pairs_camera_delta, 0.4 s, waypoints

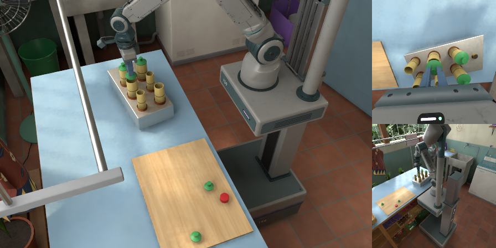R -218 -208 1396, 1 68 74, -34 -69 64, 14. Base. Camera 1896, 0 -67 -74

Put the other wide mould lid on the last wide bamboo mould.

position x=+0 y=+9 z=+8 grip=-14 | base forward=+0 left=+0 turn_left=+0.0
